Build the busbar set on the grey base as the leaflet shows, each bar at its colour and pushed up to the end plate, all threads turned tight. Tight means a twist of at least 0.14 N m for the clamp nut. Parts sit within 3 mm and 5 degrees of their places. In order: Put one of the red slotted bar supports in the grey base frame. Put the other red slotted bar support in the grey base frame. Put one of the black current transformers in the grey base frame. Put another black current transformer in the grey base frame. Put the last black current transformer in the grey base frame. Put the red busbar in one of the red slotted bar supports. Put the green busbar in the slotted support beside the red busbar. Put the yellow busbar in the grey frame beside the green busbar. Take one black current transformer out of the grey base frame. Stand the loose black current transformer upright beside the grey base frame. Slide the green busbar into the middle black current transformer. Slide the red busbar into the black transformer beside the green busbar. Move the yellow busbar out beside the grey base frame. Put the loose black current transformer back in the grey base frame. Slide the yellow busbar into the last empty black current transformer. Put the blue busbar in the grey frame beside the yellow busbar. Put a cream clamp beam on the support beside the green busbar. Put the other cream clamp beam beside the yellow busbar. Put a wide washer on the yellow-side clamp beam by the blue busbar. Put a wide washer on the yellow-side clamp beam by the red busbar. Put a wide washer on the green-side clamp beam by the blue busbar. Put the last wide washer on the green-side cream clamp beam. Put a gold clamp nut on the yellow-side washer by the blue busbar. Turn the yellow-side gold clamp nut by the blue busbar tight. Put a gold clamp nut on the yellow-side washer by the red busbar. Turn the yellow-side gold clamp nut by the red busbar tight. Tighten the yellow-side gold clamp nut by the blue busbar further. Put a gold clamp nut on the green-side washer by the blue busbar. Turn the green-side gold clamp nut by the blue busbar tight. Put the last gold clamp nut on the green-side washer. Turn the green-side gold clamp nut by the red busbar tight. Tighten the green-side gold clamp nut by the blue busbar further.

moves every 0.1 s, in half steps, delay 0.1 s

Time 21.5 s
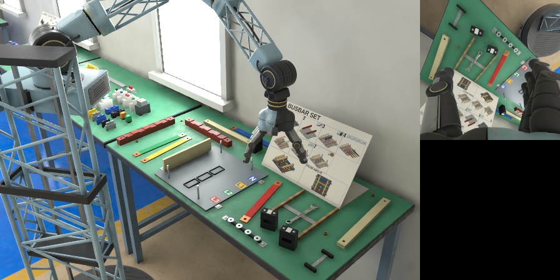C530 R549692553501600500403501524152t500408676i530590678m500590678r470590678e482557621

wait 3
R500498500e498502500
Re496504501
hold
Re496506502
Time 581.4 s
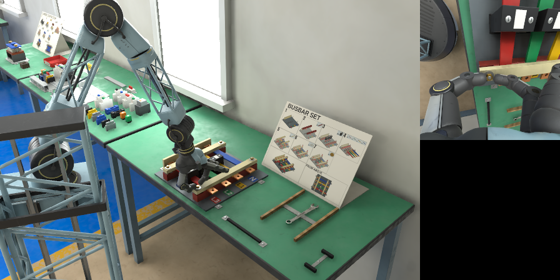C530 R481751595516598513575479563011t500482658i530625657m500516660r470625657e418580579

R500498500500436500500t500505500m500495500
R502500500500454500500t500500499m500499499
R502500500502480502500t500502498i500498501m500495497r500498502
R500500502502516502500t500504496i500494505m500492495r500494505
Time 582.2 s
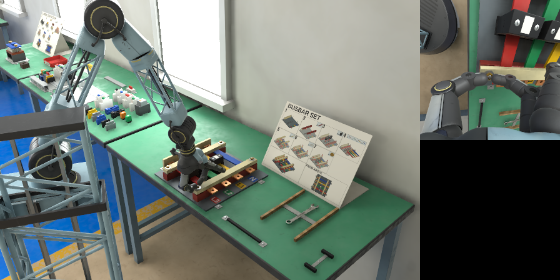C530 R481751595515598514573479565006t500484658i530616664m500513660r470616664e420580575

R498500500500560500500i500492505e480500549
R498500500500560500500i500492505r500498501e480502549
R498500502498560498500t500506497i500492505m500490495e479504553
R498500502498558500500i500492505
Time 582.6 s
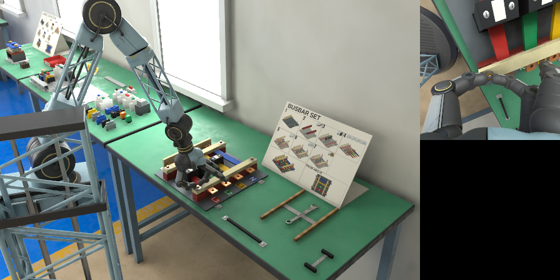C530 R481751595520598506594479527006t500484658i530606671m500513660r470608670e415580585

R498500502500558500500i500493504r500497502e478510561
R498502502500560500500i500496502r500495503e479512557
R500502502498560500500e479514557
R500502502498560500500i500498500r500498501
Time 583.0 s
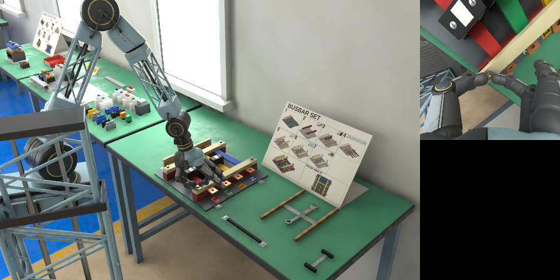C530 R481751595520598497597480484006t500484658i530599675m500513660r470604672e411582597

R500502500498560498500r500498501
R500502500498564498500i500497501
R500502502498568500500e476534582
R500502500500574500500i500498501m500489494r500498501
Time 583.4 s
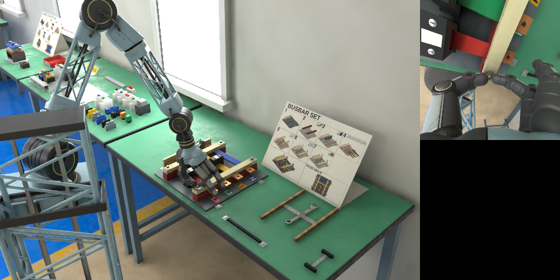C530 R481751595516598487575479437005t500484658i530596676m500513661r470602673e405589616

R500502500500586500500
R500502500498596500500
R500502500498600500500
R500502500498604500500
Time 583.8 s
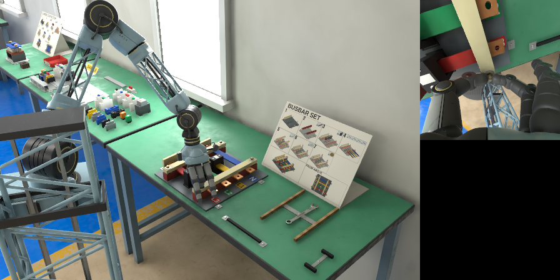C530 R481751595505598480527480406005t500484658i530595676m500513661r470601674e402597630

R500502500498604500500
R500502500498594500500
R500502500500556500500
R500502500500520500500
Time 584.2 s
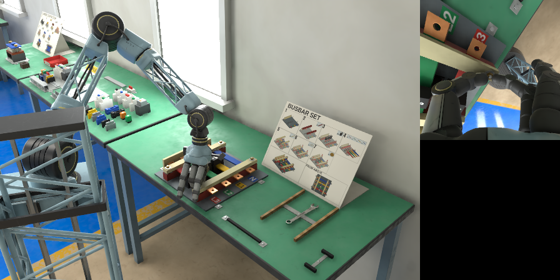C530 R481751595491598481458479412005t500485658i530595676m500513661r470601674e404612645

hold
hold
R500502500500502500500t500503498m500492495r500499500
R498502500500498500500t500501500m500498499
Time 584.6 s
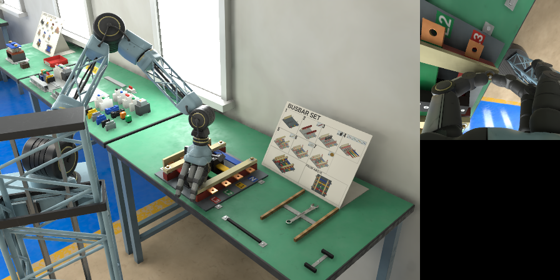C530 R481751595490598482456479413005t500485658i530595676m500513661r470600674e404613645

R498502500500460500500t500499500m500501500r500501500
R498502500500418500500
R496500501500400500500t500498500m500501500
R498498500500400500500t500498500m500501500r500499500
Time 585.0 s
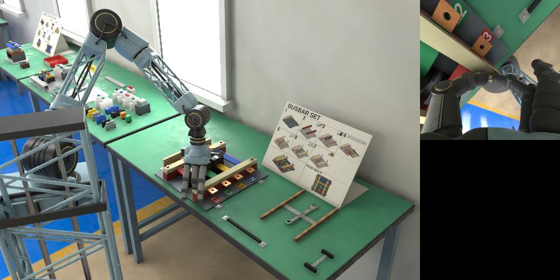C530 R481751595500598479501479402008t500483658i530595676m500515661r470601674e401605639

R498498498502400500500t500497500m500503500
R498500498502402500500t500498500i500505497m500503500r500504497
R498498498500410500500i500516491r500514491
R498498500500420500500i500520488r500516490
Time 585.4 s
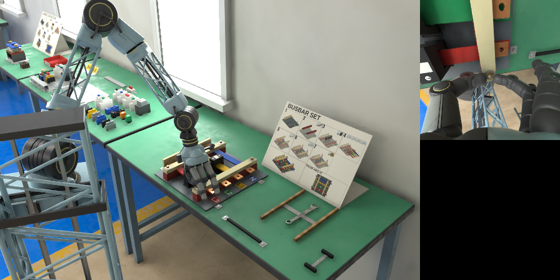C530 R481752595512598483560479422012t500481658i530597675m500517661r470603673e403594626

R498498500502426500500i500517489m500500499r500516489
R500498498502432500500i500512492r500511491
R500498498502440500500i500508494r500507494
R498500500502444500500i500507495r500505496e524480434
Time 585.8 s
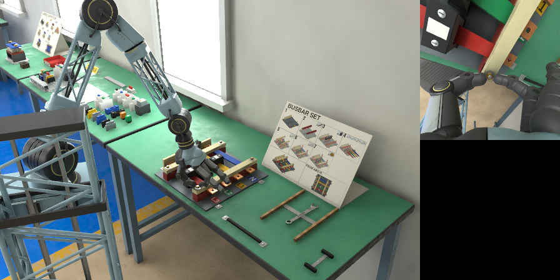C530 R481751595520598493593479469013t500481658i530620661m500517660r470620661e408584604

R500500498502444500500i500505496
R500500498500442500500e523486443
R500498498500442502500e519490445
R498500500502442502500i500501499e521492443
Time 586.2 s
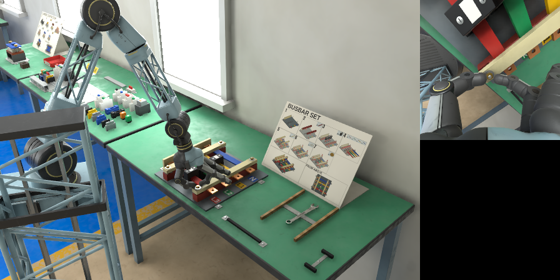C530 R481751595521598502597479511013t500481658i530623658m500517660r470624657e413581592

R500500498502444500500i500502498
R500498498502442500500e521494447
R502498498500442502500
R502500500500440502500t500502500i500502498m500498500
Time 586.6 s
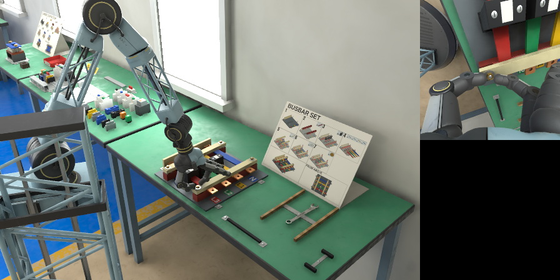C530 R481751595518598510584479550013t500481658i530623659m500517660r470625657e417580582

R502502498502438500500t500505500m500495500
R500500498502436500500
R500498500502438500500t500499500m500495500e519504459
R502500500500456502500t500500499m500498499
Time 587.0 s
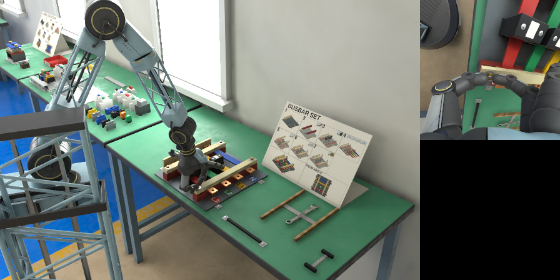C530 R481751595512598517552479583007t500483659i530622659m500514661r470625657e422580571

R502500500500482502500t500503498i500500499m500496497r500497503
R498500500500520500500t500505497i500496503m500493495r500493506
R498500500500554500500t500506497i500493506m500492495r500493506
R498500502500568500500t500506497i500494505m500491495r500492506
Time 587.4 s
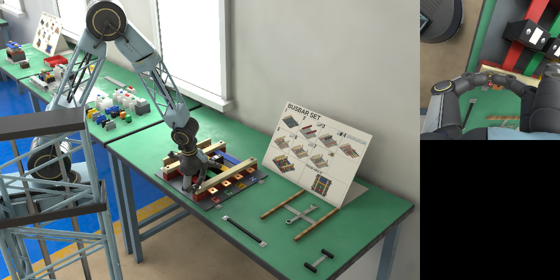C530 R481751595513598516560479577006t500484658i530615665m500513660r470619662e421580573

R498500502500566500500i500495503r500492506
R498500500500562500500i500495503r500492506e478498545
R498500500498558500500r500492505e479500543
R498500502498558500500i500501499m500490495r500492505
